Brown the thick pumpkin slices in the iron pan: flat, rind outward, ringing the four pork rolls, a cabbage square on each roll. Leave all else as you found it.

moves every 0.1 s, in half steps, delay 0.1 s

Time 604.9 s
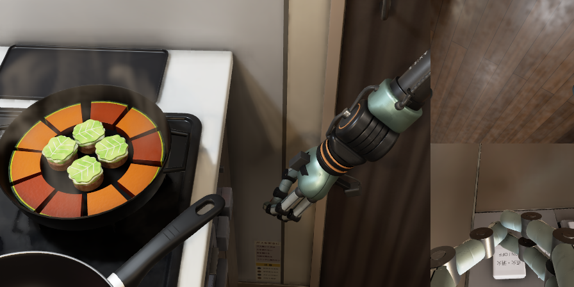C549 R510736421443582506489500401000t500496645i512506646m488504647e589623424 L595770245494599488594510532126t500575645i512426647m488426647e623638268

hold
hold
hold
hold
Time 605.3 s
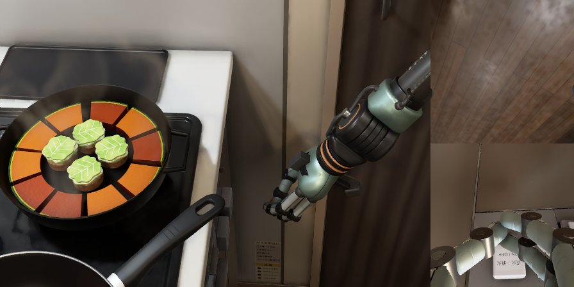C549 R510736421443582506489500401000t500496645i512506646m488504647e589623424 L595770245494599488594510532126t500575645i512426647m488426647e623638268

hold
hold
hold
hold
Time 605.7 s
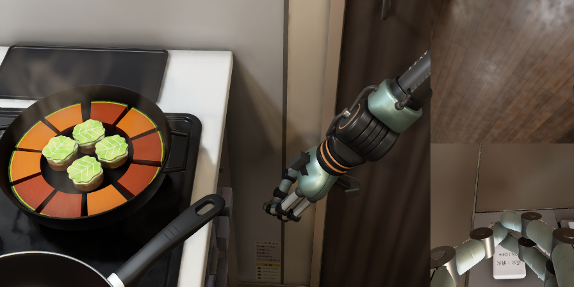C549 R510736421443582506489500401000t500496645i512506646m488504647e589623424 L595770245494599488594510532126t500575645i512426647m488426647e623638268

hold
hold
hold
hold
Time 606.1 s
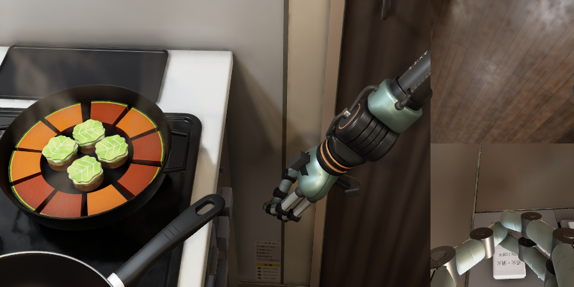C549 R510736421443582506489500401000t500496645i512506646m488504647e589623424 L595770245494599488594510532126t500575645i512426647m488426647e623638268

hold
hold
hold
hold
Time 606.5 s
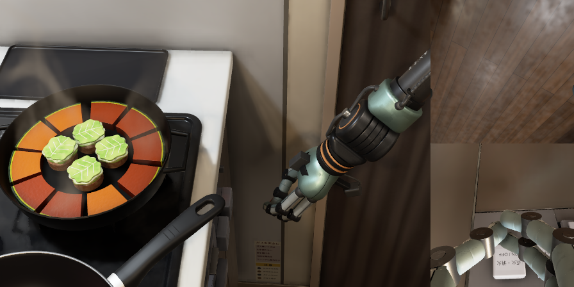C549 R510736421443582506489500401000t500496645i512506646m488504647e589623424 L595770245494599488594510532126t500575645i512426647m488426647e623638268

hold
hold
hold
hold
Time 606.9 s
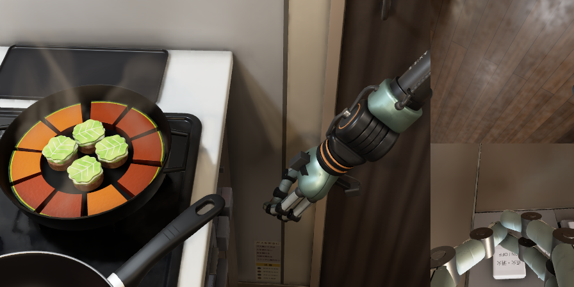C549 R510736421443582506489500401000t500496645i512506646m488504647e589623424 L595770245494599488594510532126t500575645i512426647m488426647e623638268

hold
hold
hold
hold
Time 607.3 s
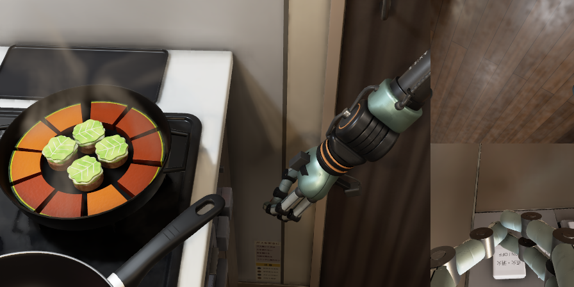C549 R510736421443582506489500401000t500496645i512506646m488504647e589623424 L595770245494599488594510532126t500575645i512426647m488426647e623638268

hold
hold
hold
hold
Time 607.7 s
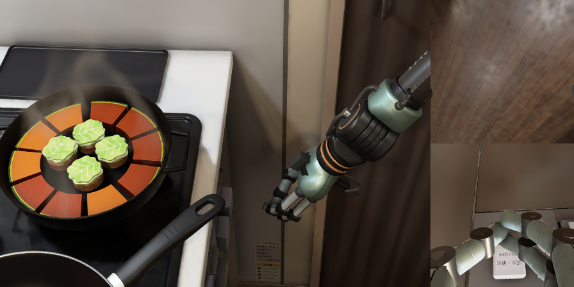C549 R510736421443582506489500401000t500496645i512506646m488504647e589623424 L595770245494599488594510532126t500575645i512426647m488426647e623638268

hold
hold
hold
hold
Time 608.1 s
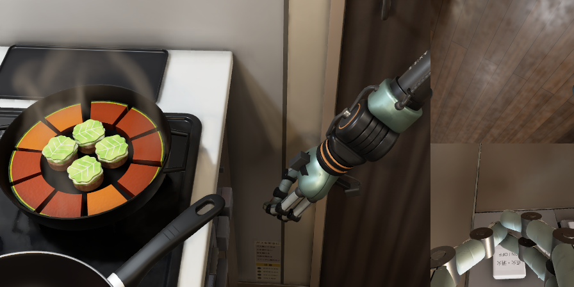C549 R510736421443582506489500401000t500496645i512506646m488504647e589623424 L595770245494599488594510532126t500575645i512426647m488426647e623638268

hold
hold
hold
hold
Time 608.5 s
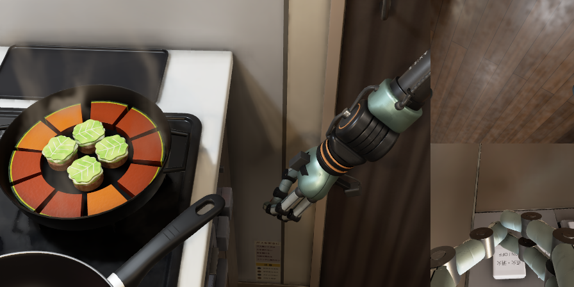C549 R510736421443582506489500401000t500496645i512506646m488504647e589623424 L595770245494599488594510532126t500575645i512426647m488426647e623638268

hold
hold
hold
hold
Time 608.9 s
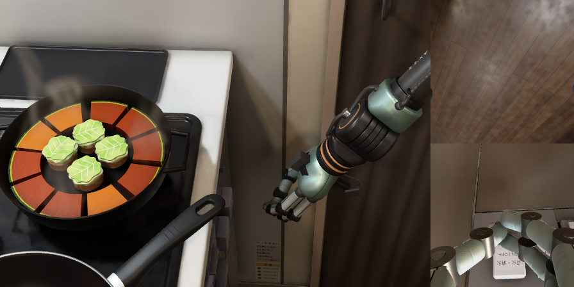C549 R510736421443582506489500401000t500496645i512506646m488504647e589623424 L595770245494599488594510532126t500575645i512426647m488426647e623638268

hold
hold
hold
hold
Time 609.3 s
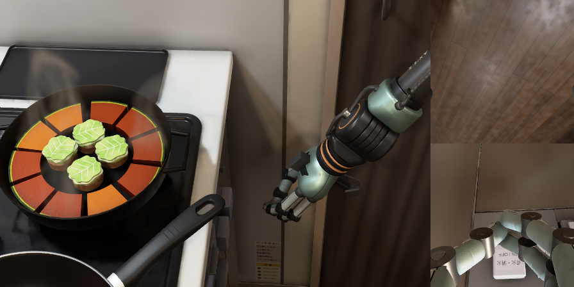C549 R510736421443582506489500401000t500496645i512506646m488504647e589623424 L595770245494599488594510532126t500575645i512426647m488426647e623638268

hold
hold
hold
hold
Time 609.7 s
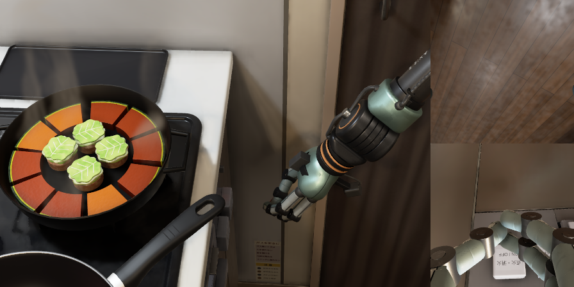C549 R510736421443582506489500401000t500496645i512506646m488504647e589623424 L595770245494599488594510532126t500575645i512426647m488426647e623638268

hold
hold
hold
hold
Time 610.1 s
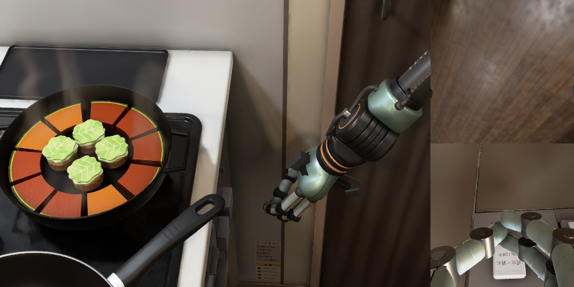C549 R510736421443582506489500401000t500496645i512506646m488504647e589623424 L595770245494599488594510532126t500575645i512426647m488426647e623638268

hold
hold
hold
hold
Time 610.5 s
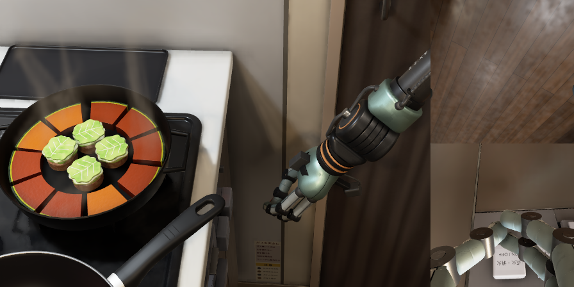C549 R510736421443582506489500401000t500496645i512506646m488504647e589623424 L595770245494599488594510532126t500575645i512426647m488426647e623638268

hold
hold
hold
hold
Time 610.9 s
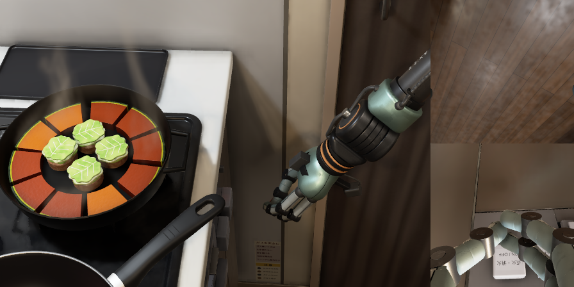C549 R510736421443582506489500401000t500496645i512506646m488504647e589623424 L595770245494599488594510532126t500575645i512426647m488426647e623638268

hold
hold
hold
hold
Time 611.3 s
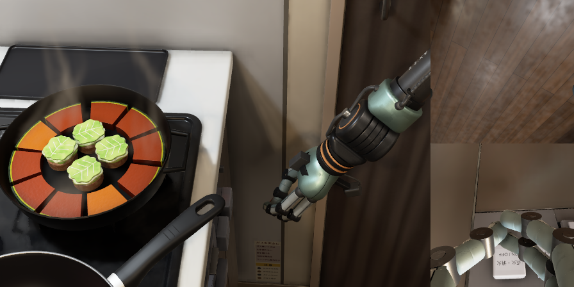C549 R510736421443582506489500401000t500496645i512506646m488504647e589623424 L595770245494599488594510532126t500575645i512426647m488426647e623638268

hold
hold
hold
hold
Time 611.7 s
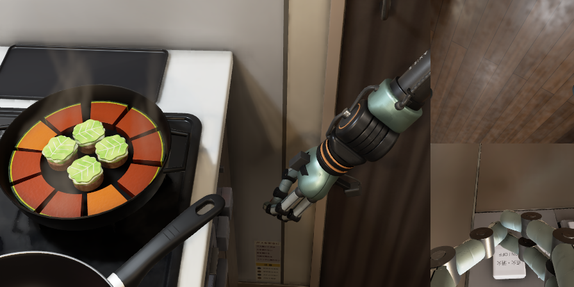C549 R510736421443582506489500401000t500496645i512506646m488504647e589623424 L595770245494599488594510532126t500575645i512426647m488426647e623638268

hold
hold
hold
hold
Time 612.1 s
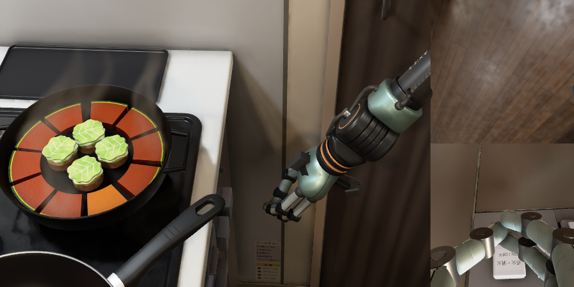C549 R510736421443582506489500401000t500496645i512506646m488504647e589623424 L595770245494599488594510532126t500575645i512426647m488426647e623638268

hold
hold
hold
hold
